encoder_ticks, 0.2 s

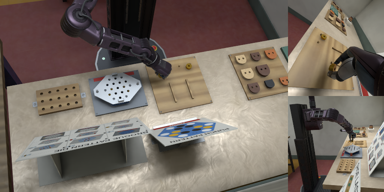R joints 93 39 -119 113 65 -28 21, 449 -25 864, 4 0 -100, 42 91 2, 12, tips 16 21 105, 13 54 105, 5 37 53, -9 35 47, -18 35 43. Torso joints 648. Base. Camera 964 -362 1908, -38 20 -90, 29 95 9
3105,2491,697,3333,2783,1730,2291,12,16,21,105,13,54,105,5,37,53,-9,35,47,-18,35,43,648,0,0,2048

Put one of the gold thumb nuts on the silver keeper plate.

3071,2510,744,3407,2563,1619,2406,0,17,40,99,16,35,99,5,37,53,-8,35,47,-18,35,43,647,0,0,2048
